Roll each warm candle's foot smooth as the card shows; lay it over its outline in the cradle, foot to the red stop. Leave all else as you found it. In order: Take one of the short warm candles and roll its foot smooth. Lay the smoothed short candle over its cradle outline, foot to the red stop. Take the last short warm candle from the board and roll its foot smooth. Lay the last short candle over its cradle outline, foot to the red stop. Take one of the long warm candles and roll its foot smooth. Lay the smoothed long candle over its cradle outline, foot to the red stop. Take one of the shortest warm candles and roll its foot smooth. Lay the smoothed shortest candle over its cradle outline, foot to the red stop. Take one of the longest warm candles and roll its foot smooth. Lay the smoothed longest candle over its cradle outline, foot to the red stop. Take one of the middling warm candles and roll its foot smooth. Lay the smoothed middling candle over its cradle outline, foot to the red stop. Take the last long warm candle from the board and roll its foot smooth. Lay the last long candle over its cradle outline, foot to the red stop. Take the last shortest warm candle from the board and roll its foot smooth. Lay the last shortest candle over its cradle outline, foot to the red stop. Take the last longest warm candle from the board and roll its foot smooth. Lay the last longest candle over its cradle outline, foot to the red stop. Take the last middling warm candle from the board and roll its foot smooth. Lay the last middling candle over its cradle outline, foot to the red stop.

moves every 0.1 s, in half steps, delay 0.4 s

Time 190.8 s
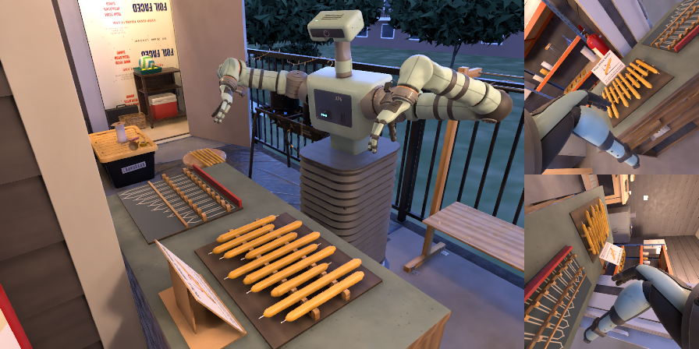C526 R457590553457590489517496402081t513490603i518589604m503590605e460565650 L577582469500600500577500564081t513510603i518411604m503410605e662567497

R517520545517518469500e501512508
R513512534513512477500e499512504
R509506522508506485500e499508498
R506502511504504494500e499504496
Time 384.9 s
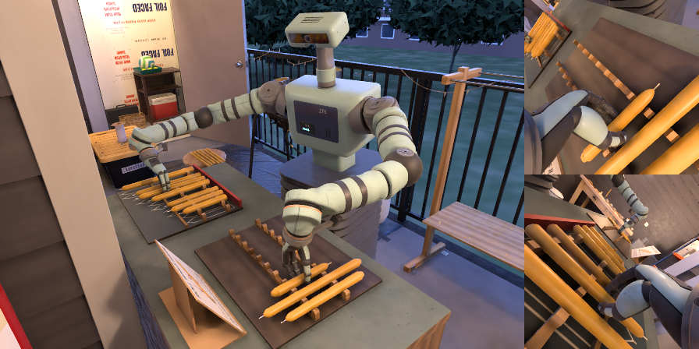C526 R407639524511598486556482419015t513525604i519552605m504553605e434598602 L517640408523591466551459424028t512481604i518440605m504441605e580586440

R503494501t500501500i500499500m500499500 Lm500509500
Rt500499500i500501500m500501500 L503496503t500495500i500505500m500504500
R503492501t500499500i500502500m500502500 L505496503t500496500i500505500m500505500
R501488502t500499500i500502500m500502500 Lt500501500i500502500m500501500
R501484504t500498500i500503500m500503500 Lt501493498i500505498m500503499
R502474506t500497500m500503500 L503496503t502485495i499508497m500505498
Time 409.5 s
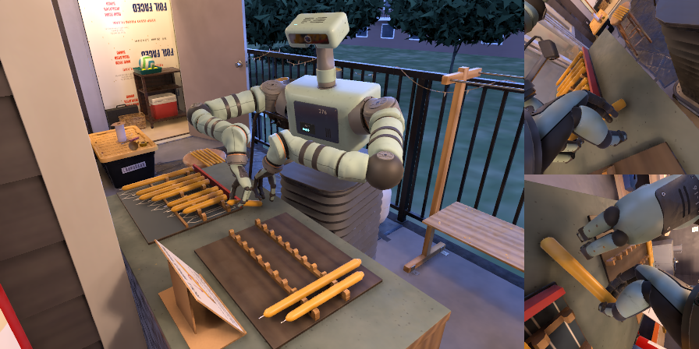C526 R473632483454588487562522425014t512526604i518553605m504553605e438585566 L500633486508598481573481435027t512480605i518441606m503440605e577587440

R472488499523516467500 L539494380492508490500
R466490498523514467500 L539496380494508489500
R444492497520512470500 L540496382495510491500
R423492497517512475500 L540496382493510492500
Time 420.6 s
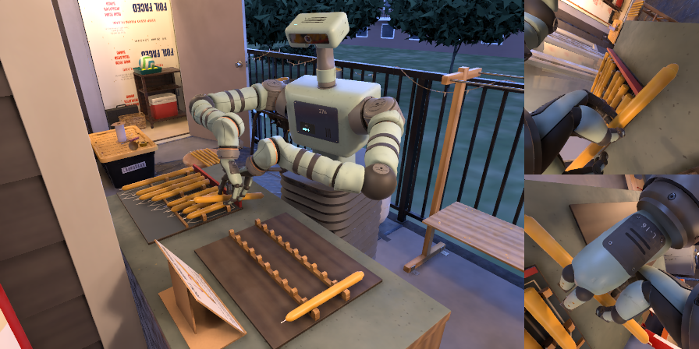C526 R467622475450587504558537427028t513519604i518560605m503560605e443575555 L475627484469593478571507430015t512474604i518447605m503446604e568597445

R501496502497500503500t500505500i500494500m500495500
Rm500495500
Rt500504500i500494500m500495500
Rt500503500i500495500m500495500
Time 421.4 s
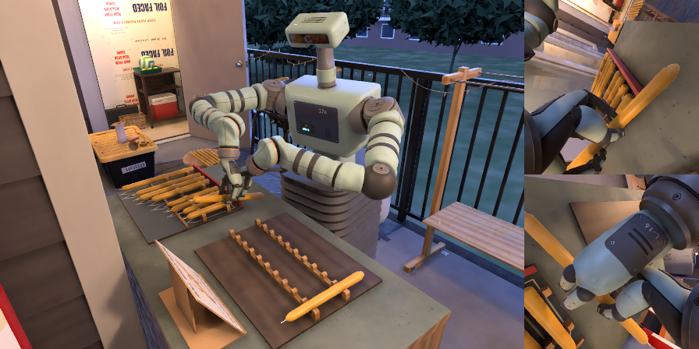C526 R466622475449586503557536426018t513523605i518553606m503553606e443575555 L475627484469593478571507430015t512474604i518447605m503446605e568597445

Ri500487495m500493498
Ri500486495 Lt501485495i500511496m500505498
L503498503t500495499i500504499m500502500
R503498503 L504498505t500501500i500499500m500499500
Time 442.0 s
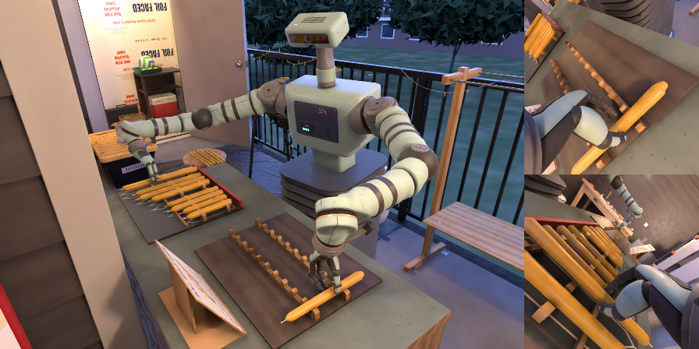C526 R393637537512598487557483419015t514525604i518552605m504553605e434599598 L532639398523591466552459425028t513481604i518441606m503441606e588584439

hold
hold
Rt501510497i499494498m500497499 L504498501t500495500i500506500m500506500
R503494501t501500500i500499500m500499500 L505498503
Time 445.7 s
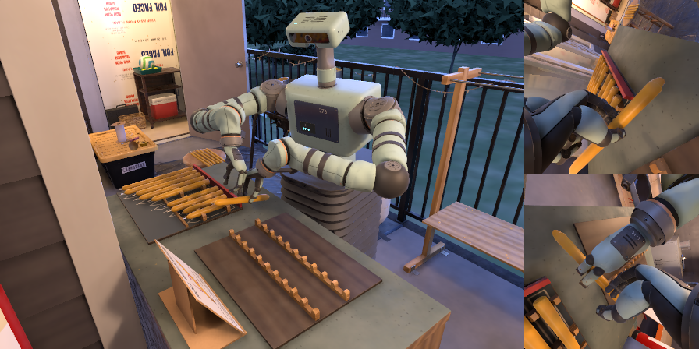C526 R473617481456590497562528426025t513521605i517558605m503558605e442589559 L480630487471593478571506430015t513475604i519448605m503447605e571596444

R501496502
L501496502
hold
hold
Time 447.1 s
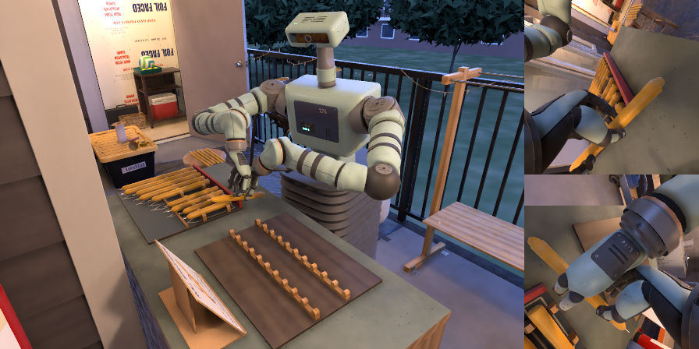C526 R473621480452588503558534426028t513519605i517560605m503560605e444589556 L479630489469593479571507430015t513475604i519448605m503447605e570597444

R497502503
hold
hold
R503496501t500503500i500497500m500497500
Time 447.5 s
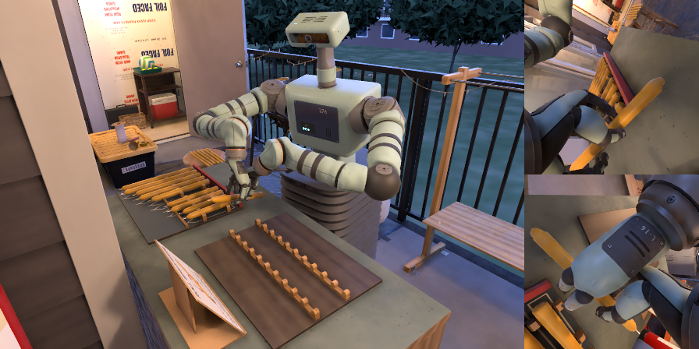C526 R471625480451587505557537427029t513519605i517560605m503560605e444590556 L479630489469593479571507430015t513475604i519448605m503447605e570597444

R502496499t500506500i500494500m500495500
Rm500495500
R501496502t500505500i500494500m500494500
Rt500504500i500494500m500494500
Rt500503499i500497499m500499499
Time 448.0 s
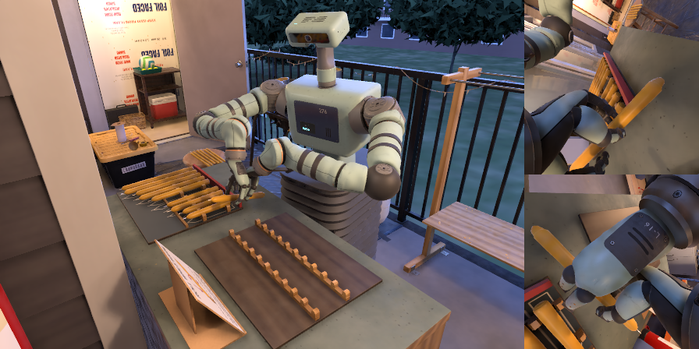C526 R471625480450587505557537427024t513521605i517558606m503558606e444590556 L479630489469593479571507430015t513475604i519448605m503447605e570597444

Rt501511496i500493497m500498498
Rt502519493i500489495m500496497
Rt502520493i499488496m500494498 Lt503480493i498512496m500506498
Ri499487496
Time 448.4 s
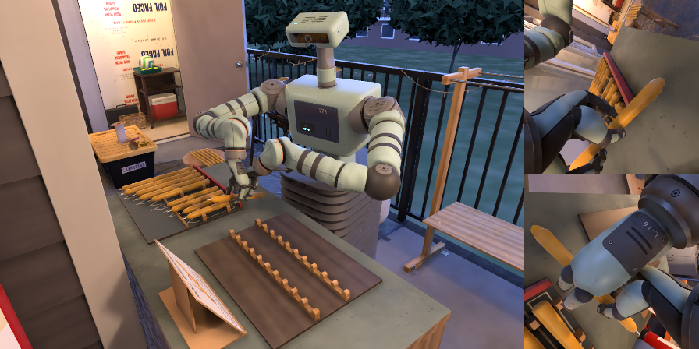C526 R471625480450587505557537427017t513524605i518553606m503554605e444590556 L479630489469593479571507430015t513475604i519448605m503447605e570597444

Lt502485495i499509497m500505498
L503498503t501495499i501504499m500502499
R503498503498500501500 L504498505t500501500i501500500m501500500
R499496503496498499500 L507494508499500498500t500501500i501499500m500499500
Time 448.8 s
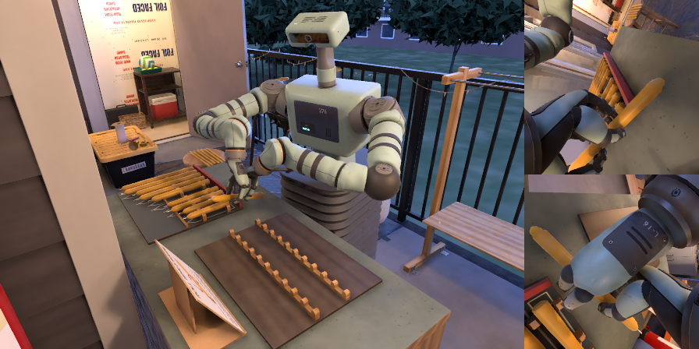C526 R471625480450587505557537427015t513526604i517553605m503554605e444590556 L479630489469593479571507430015t513475604i517448605m503447605e570597444

R494494502494498500500 L511490513498498494500t500501500i500498500m500498500
R490494503489496499500 L515484520499496490500t500502500i500498500m500497500
R491494505485494499500 L521482527500496487500t500504500i500495500m500495500
R496496508482494497500 L523492531499496485500i500495500
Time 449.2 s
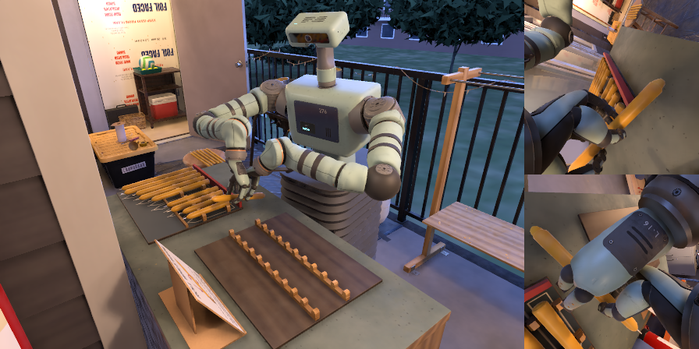C526 R471625480451587503558536427015t513526604i517553605m503553605e444591557 L480629490470593479571507430018t513477604i518447605m504446605e570597444

R502498508484494497500 L521504531499494484500m500497500
R506506506489496499500 L521512531500494481500i499498500
R508512506494498500500 L520518529500494481500
R508514506 L519522527499496484500
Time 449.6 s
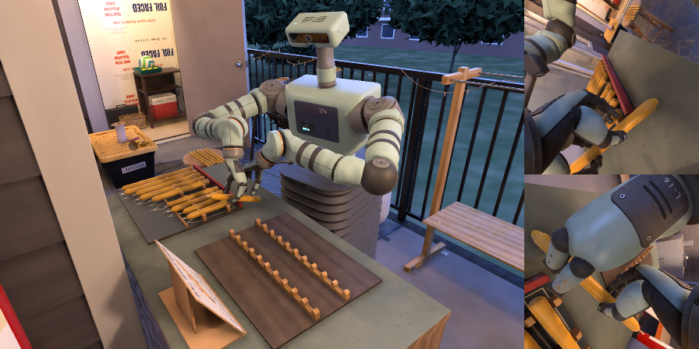C526 R470625480452587491561526425015t513526604i517553605m503553605e442595562 L485628496481595477574498432026t513481604i519442605m503441605e567592444

R508514504 L519522525499496485500
R508510504 L515516520500496487500
R505504503 L509508514499498492500
R505500503 L505502509501498496500
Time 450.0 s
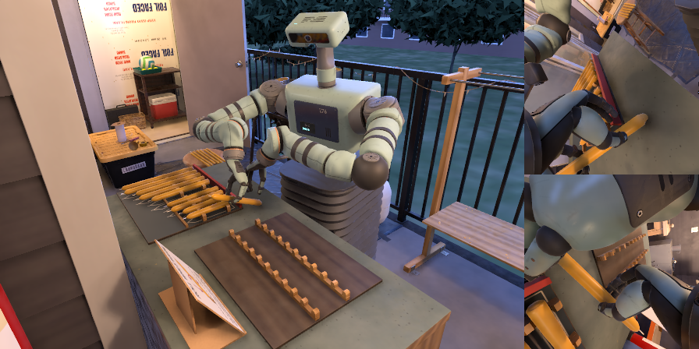C526 R471627481452587486563523425015t513526604i517553605m503553605e442599565 L489632501493597476575489435028t513481604i518441605m503441605e562590446

hold
R503498501
hold
hold
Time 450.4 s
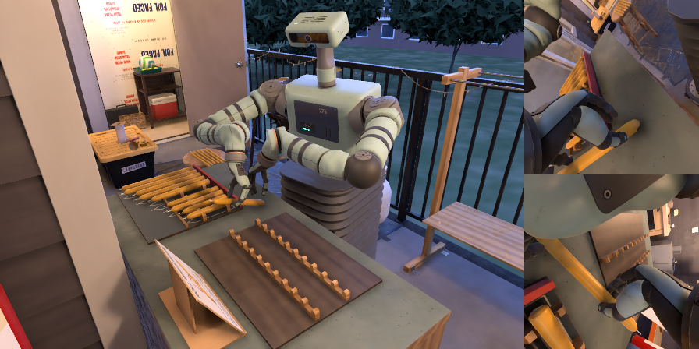C526 R472629481452587486563523425015t513526604i517553605m503553605e442600565 L491635504500597476576484437028t513481604i518441605m503441605e559590447

R501496502
L502500499t500494500i500505500m500506500
L502508499t500489500i500511500m500511500
L501512497t500495499i500503499m500502499
L501510497t500499500i500501500m500501500
L502504499t500497500i500503500m500503500
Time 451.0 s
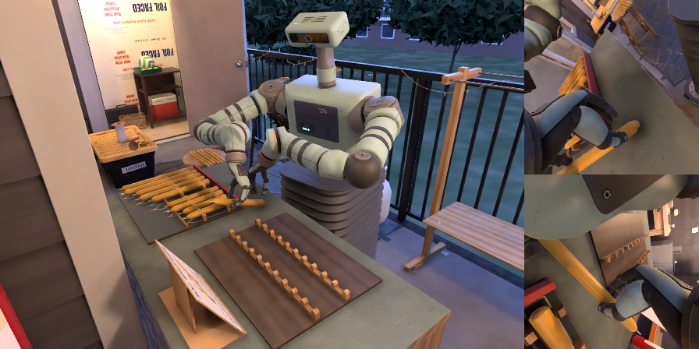C526 R472630481453587486563523425015t513526604i517553605m503553605e442600565 L491635504501597476576484437023t513478604i518443605m503443605e559590447

L501500502t500498500i500503500
Lt500496500i500504500
Lt500494499i500504499m500502499
Rt501518493i500487495 Lt500499500i500502500m500501500
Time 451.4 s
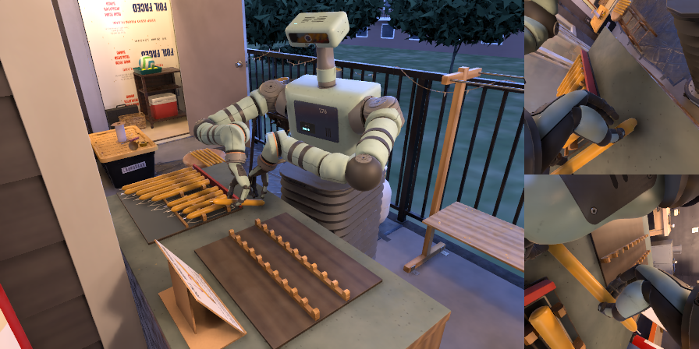C526 R472630481452587486563523425015t513526604i517553605m503553605e442600565 L491638503501597476576484437012t513473604i518448605m503448605e560592447

R504498499507506508500 L507500496508506510500t500497499i500503499m500502499
R507498496523518526500e520466439 L513504489526518527500t501491497i500506498m500504499
R511498490535524537500 L517508482535524537500t500501501i500499501m500500501
R513498487535524537500 L516512478535524537500i500497501m500498501
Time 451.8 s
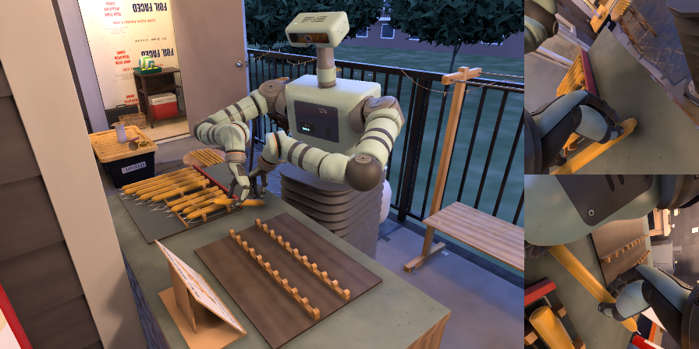C526 R472629481452587486563523425015t513526604i518553605m503553605e442600565 L491638503501597476576484437005t513469604i518452605m503451605e560592447

R505494496511508513500 L505512488511506513500m500497502
R493488511470480472500 L485510507470478472500m500497502
R480488523442460443500t502517495m501492497 L469510523442460443500
R473496528431454430500 L462516527430452428500
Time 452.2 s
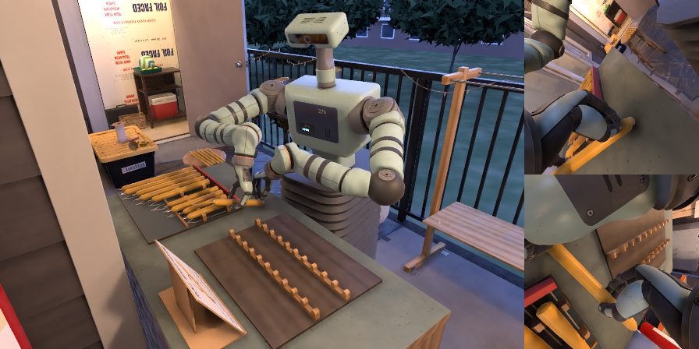C526 R473630480433573514541552426015t512526604i518553605m503554605e449590550 L493639501474597502564519426004t513469604i518452605m503452604e579605444

R480498517445464446500 L473514515445462442500m500493506
R502496499499500503500e501500497 L504498492499500503500m500496503
R524494482548534552500e510418389 L532490475549532554500m499500500
R535496472566544569500 L543496463566544569500t499495498m500502499
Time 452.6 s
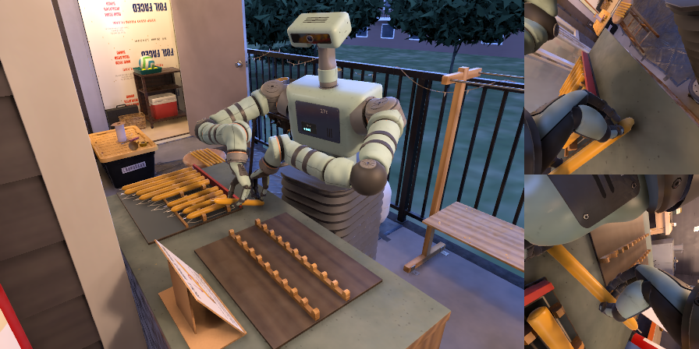C526 R471629482465590472570505429015t512526604i518554605m504554606e441607573 L489640504514593465578468446007t513472605i518451605m504454603e550588451

R525498479560540562500 L532502469558540563500
R501492502514512517500 L503500495512510517500t499498499
R484488522464478466500 L477500520463476464500
R471494533438458438500 L462504538439458436500t499499500m500504498
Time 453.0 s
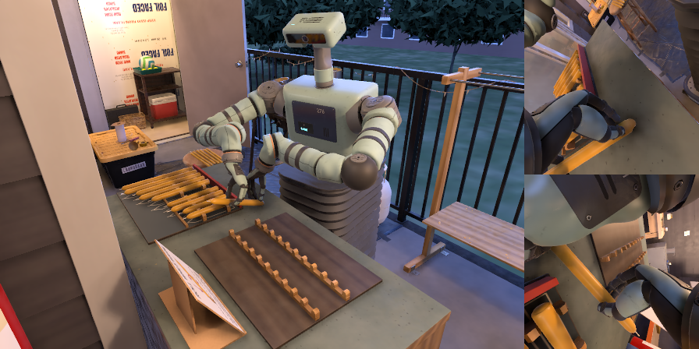C526 R473630479438579504550543425015t513525604i518553605m504553605e445596558 L493640500482598493569507428008t513470604i518451605m503449606e570599445

R473500528430452428500e485626654 L464508533430452428500
R490496509464478467500t501519493m500495497 L488502508464476467500i500501500
R510496491522518529500 L518492486524516528500t500496499i500501500m500500501
R531498473560540561500 L538492469560540562500t500496499i500500501
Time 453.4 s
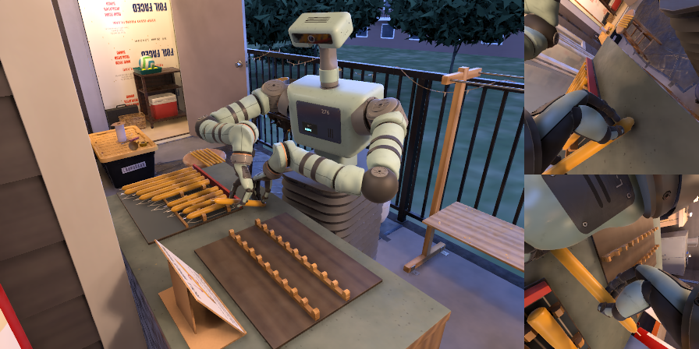C526 R471629482464589473570507429015t513525604i518553605m504553605e441602568 L489641504512593467578470445010t513473605i518451605m504451605e556592448

R531498473566546569500 L540498462566546569500i500499500
R513494489545532548500 L522500476543530547500m500501499
R493490511492496496500 L492500507492494496500
R479492526450468451500e455588615 L470502531452468450500m500503498
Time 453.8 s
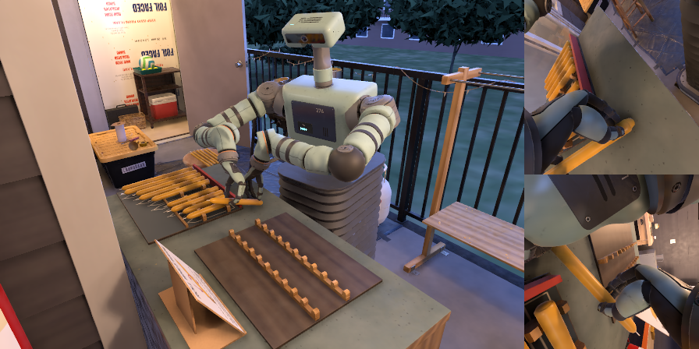C526 R471630481450586488561525425015t513526604i518553605m504553605e443599563 L491640502497598478576488436008t513471604i518451606m504450606e563595446

R471496533434456431500e466622654 L461506536435454431500t499499500m500504499
R478498522438458438500e493608633 L470506524438456438500
R498498501487492492500e499520523 L500498500487492492500t499495500m500501500
R518498484542530545500 L527492479543530547500i500501500m500499500
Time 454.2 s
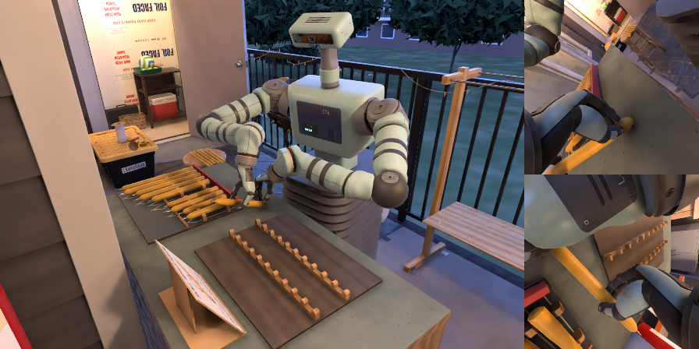C526 R472629480448585490559528424015t513526604i518553605m504553605e442598563 L492640501495598480575491434008t513471604i518451605m503450605e563596446

R533496471565544565500 L543494463566544567500t499494499
R528498476563544566500 L537500465563544566500
R506494498524518528500 L509502489524518528500
R487490519472482473500t503518493m500494498 L482500516473480475500m500504499
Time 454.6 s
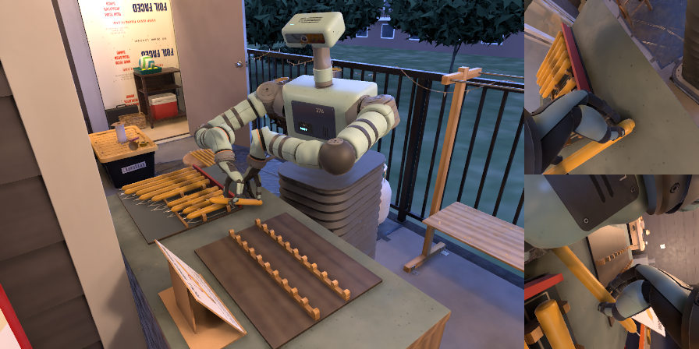C526 R470630482458588479566514426015t513526604i518553605m504553604e441603568 L489640504506595470578477441008t513471605i518451605m503451605e556591448

R473494532443460441500e454606637 L465502534443460441500t500499499m500505499
R472498530431452430500e479628656 L462508533432452427500t500499499m500505499
R485498513454470456500e497578595 L482506514456470455500
R508496493511510515500e499478471 L511496490511510515500m500501500
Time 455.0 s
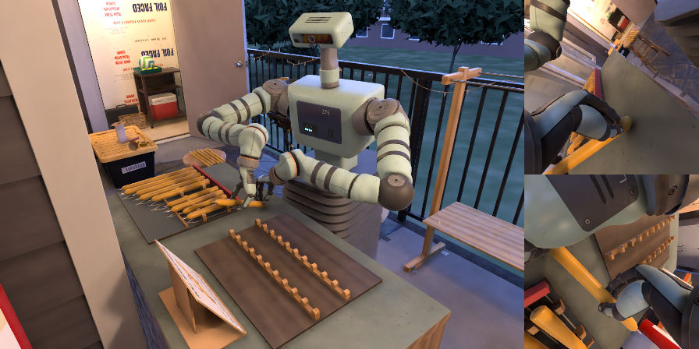C526 R473629480442581499553537424015t512526604i518553605m504554605e444594558 L493640500486598488572501431007t512469605i518451605m503448606e569599445

R528498476554536556500 L533492472555538558500t500494498m500499500
R531498471566546567500 L541496464566544569500
R518496486552538557500 L527500472552534557500
R498492507504504507500 L498500501502502508500m500503499
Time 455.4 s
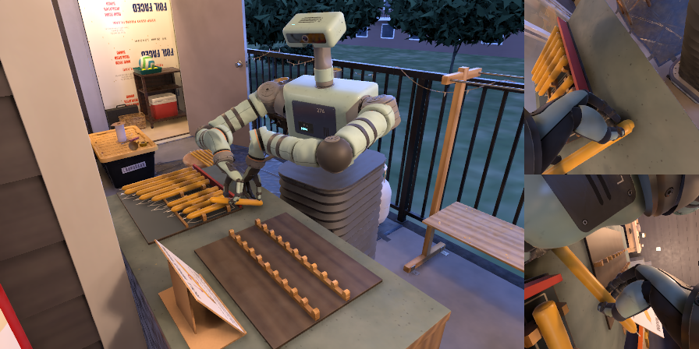C526 R469630483466589471571504429015t513525604i518553605m504553605e441606573 L488641505515592464578467447008t513472605i518451605m503452605e550587451

R482490523457472457500 L476500524457472457500
R471496533436456432500 L461504536437458434500t500498500m500505499
R474500525434454431500e489622649 L466508530434454431500t500497500
R494498506474484479500 L494500506478484478500
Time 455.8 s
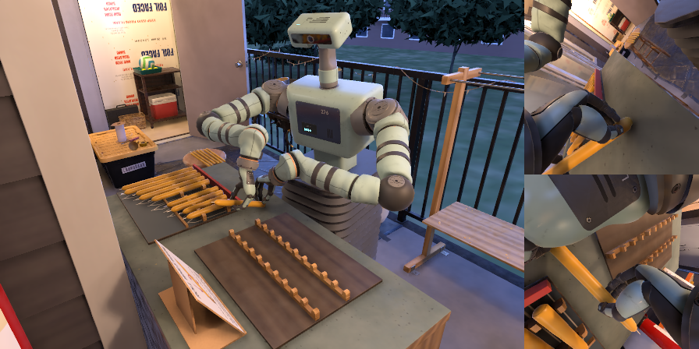C526 R474629479436577507547546424015t513526604i518553605m504553605e446591553 L494640499480598494569510428006t513469603i518451605m503448606e574602444

R515496487531524538500 L522492482535524537500t500493499m500499500
R533496471563542564500 L541494466563542566500
R529498474566546569500 L540500462566544569500e693624465
R509494495535526537500 L515502482534524539500t499497499e601566493
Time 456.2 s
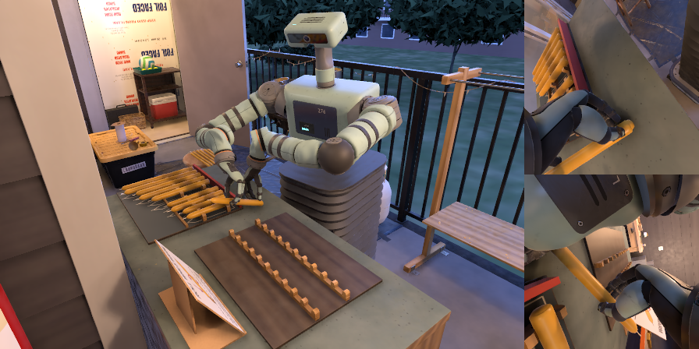C526 R469630483467589469571502430015t513525604i518553605m504553605e441609577 L488641505516591463578465448007t513471605i518451605m503452605e545584454

R490490516482490483500 L487500511481488485500m501504499e455478504
R476494529446464444500 L467502534449464445500t499500500
R472498530431452430500 L461506536434454431500m500505498
R482498516445464446500 L477506520447464446500m500504498
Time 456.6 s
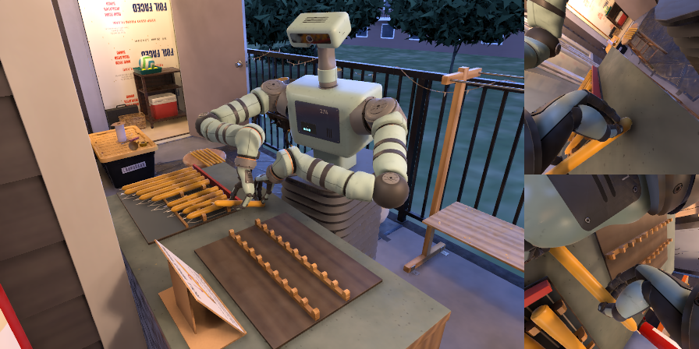C526 R473629479434574511544550425015t513526604i518553605m504553605e447589551 L494640499476597498567515427005t513467604i518451605m503447606e578604444

R503496497499502503500e503504495 L504498494501500502500m500501500
R523498480548534552500e512422389 L530492476550534551500m500499501
R533498471566544569500 L543496463566544569500t500495498
R523498480560540562500 L531502467558540563500
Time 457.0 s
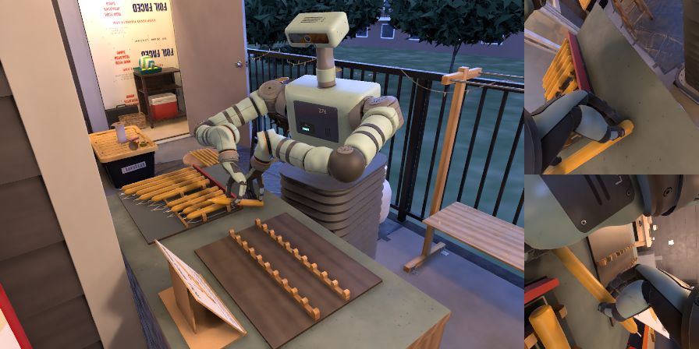C526 R469629483474589462574493433015t513526604i518553605m504553605e440609578 L488641504523588458578457454008t512472605i518451605m504453604e544584455

R503492503514512517500 L504502494512510519500
R486490521464478466500 L479500519464476466500
R473496532437458436500 L462504538439458436500m500504498
R473500528430452428500e481626655 L462508533432452427500t500499500m500504498
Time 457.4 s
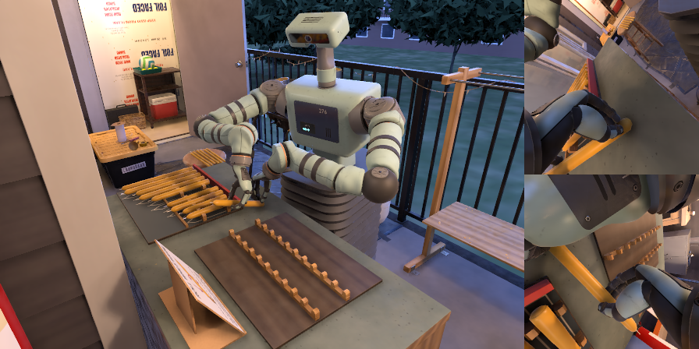C526 R474630479434574511544550425015t513526604i518553605m504553605e448589551 L494641499476597498567515427006t513468604i518451605m504448606e577604444

R489498510464476467500e498562572 L487502511466476467500m500502499
R511496490524518528500e503458444 L517494486524518528500t500494499m500500501
R531496473560540561500e519398364 L538492469560542562500m500499501
R531498471566546569500e549388345 L542496461567546571500t499495499
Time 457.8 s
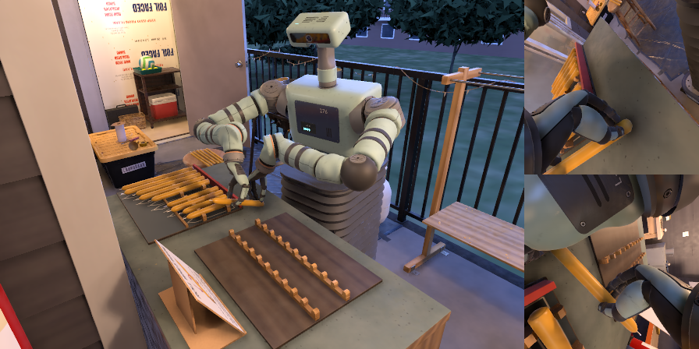C526 R470630482471590466573497432015t513526604i518553605m504553605e440608577 L489641504521590461578461451009t513473605i518451605m504452605e546586454

R513496489543532547500 L522500478545530548500
R495492512494496494500 L494500508494494494500t499498500
R483496525460470454500 L474498531458472455500t499499500m500503499
R480498523465476463500 L476490531465476463500m500504498
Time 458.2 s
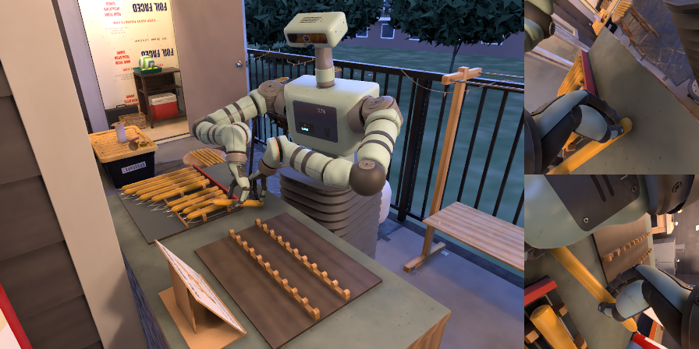C526 R473630480439579504550542424015t513526604i518553605m504553605e446592555 L493640500483598491570506429006t513469604i518451605m504449606e573602445

L495486516t499499500
R511498494499498498500 L511488501501500497500
Lt500502500m500500501
Lt501502500m500499501
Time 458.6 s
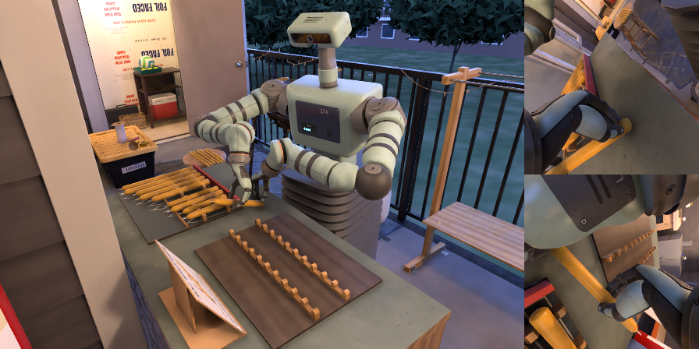C526 R470630482452587487562523425015t513526604i518553605m504553605e442599565 L490640504499597476576485437005t512469604i518451605m504451605e560594447

hold
Rt503518494i498486495
R499498503
L501498502
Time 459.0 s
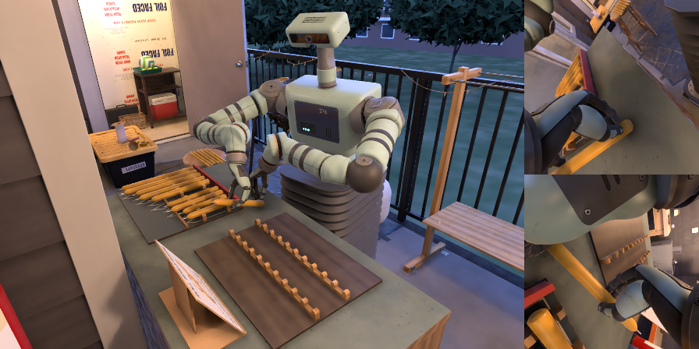C526 R472630481453587486563523425015t513526604i518553605m504553605e442599565 L492639503500597476576484437005t512469604i518451605m504451605e560593447

hold
L503496503
L501496504
hold
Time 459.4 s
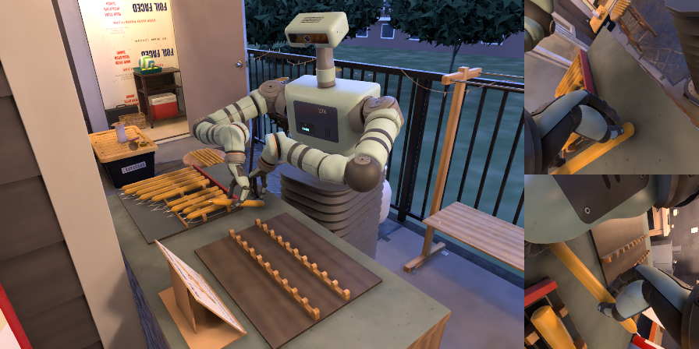C526 R471630481453587486563522425015t513525604i517553605m504553605e442599565 L491639504501597476576484437006t513470604i518451605m504451605e559593447

L501498502
R503496501504504505500 L508496498504506507500
R506498498513510515500 L516494491514518517500
R508498493521514520500t501519493i500487495 L518498484520522523500
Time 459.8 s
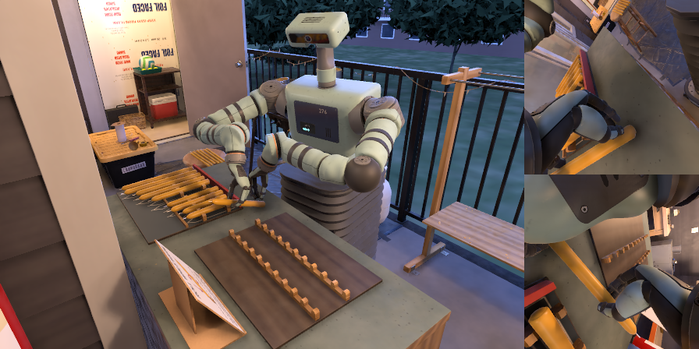C526 R472630481453587486563522425015t514525604i516553605m504553605e442599565 L491639504501597476576484437006t513470604i518451605m504451605e559593447

R508496493524516524500 L515504482523520524500
R506498494527518525500 L510508484526520523500
R505498496527518525500 L506512486527518525500
R501494502504504507500 L498510494504502507500
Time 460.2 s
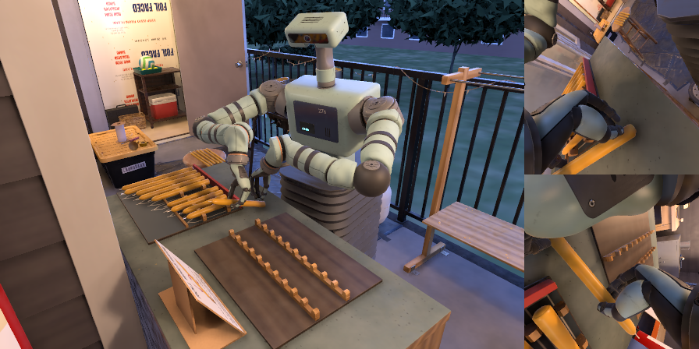C526 R472630481443582500553538424015t513525604i516553605m503553605e444594559 L493639502486598488568501427007t513470604i518451605m504451605e569598445

R495490510466480473500 L487502511466478473500
R484490522441462448500 L474500525442462450500
R477496526431454436500e463624659 L466504532431454436500m500503499
R481500519438460446500 L474506523440460444500t499499500
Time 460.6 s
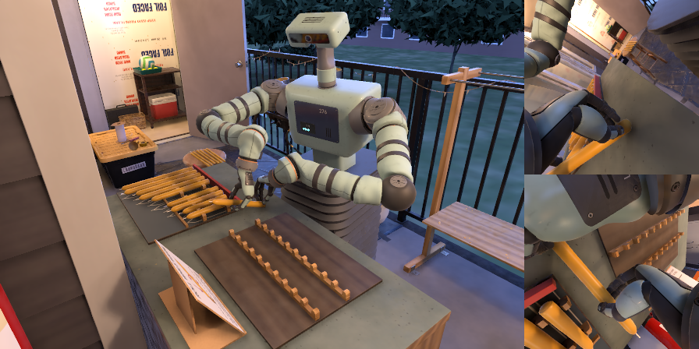C526 R473630480436577510546548425015t513526604i516553605m503553605e448587550 L494641500478598497564512424008t513470604i518451605m503449606e580605444

R497498503491496497500 L500498500492496496500
R516496484546532546500 L525490479547532548500t499495499
R531496471569546564500 L538494462567544564500t499495499e690624445
R526496477566544561500 L534500464564542561500t499495499e672608480
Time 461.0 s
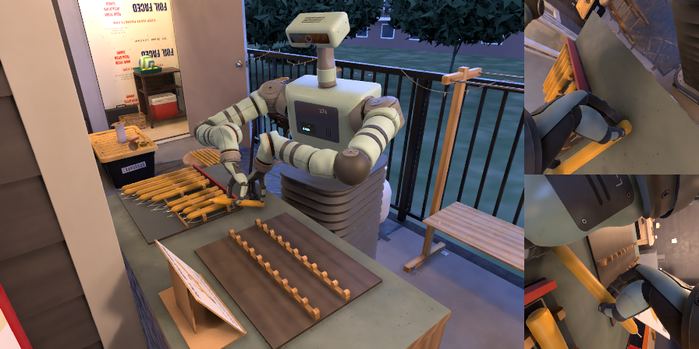C526 R470630482473589462574494433015t513526604i516553605m503553605e440609578 L489642503521588458575458450010t513474605i518451605m504451605e545584454

R504492499519514521500 L508500491520514523500m500501500
R487490519465478471500 L481500519466478473500
R474494531437458441500 L464502537437458441500m500504499
R474500530427452431500e478628660 L463508535427452431500
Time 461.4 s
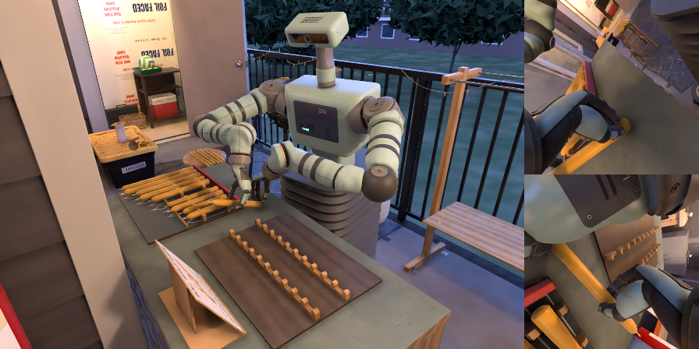C526 R474630479435575512544550426015t512526604i516553605m503553605e447589551 L494641499476597500563516424007t513470604i518451605m503448606e578604444

R487498513457474464500e499574587 L483504514457472464500t500496499m500503499
R508496491518514522500m500496499e502468455 L513494487519514521500m500501499
R527498474560538556500e517400364 L536492467560540556500t500494498m500499500
R533498471570546566500e547386340 L541496459570546566500t500494498
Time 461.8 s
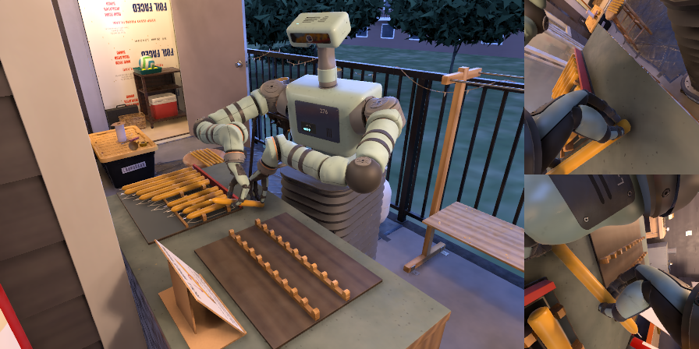C526 R470630482470589467573499431015t512526604i516553605m503553605e440607576 L489642504517591461575463446010t512473605i518451605m503451605e548586453

R517496486550536549500 L523500474550532551500
R495490510499502503500 L495500504499498503500m500503499
R483490525455470460500 L475500527455472458500
R474496531433456437500 L464504537434458439500t500499500m500505499
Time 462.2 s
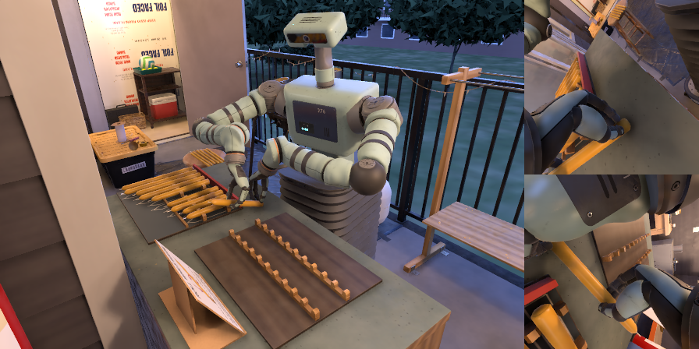C526 R472631480441580503551541424015t512526604i516553605m503553605e445592555 L493641500484598491567504425007t513469604i518451605m503449606e573602444

R478500524431454436500 L469508529431454436500
R495498504475484481500 L495500504476484478500
R513498487534524535500e508446420 L522492482537524536500t500494499m501500500
R529498474563542559500e528400354 L539492466566542561500m500499500
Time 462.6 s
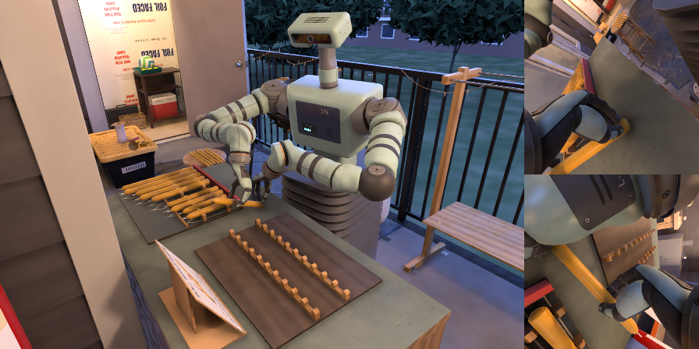C526 R471630482459588477567512427015t512526604i516553605m503553605e440602571 L490641503505595469574476438008t513471604i518451605m503451605e555591449

R529498474567546563500 L536498463567544563500
R510494492540528540500 L515502481538526540500
R492490513489492491500 L490500508487492494500
R481494525449466452500 L472502530449468453500t500499500m500504499
